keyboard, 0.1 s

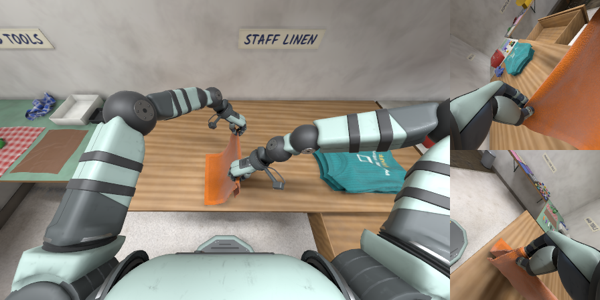R 49 512 226, 0 100 0, -100 0 2, 1, tips 12 36 102, 13 50 105, 3 50 105, -10 44 102. L 51 513 444, 0 100 1, -100 0 2, 1, tips 13 -37 102, 15 -51 105, 3 -49 105, -11 -44 102. Base. Head 0 55. Camera 1518, 0 82 57, 100 0 0

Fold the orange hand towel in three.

R> d1 r10 x1 L> d1 r10 x1
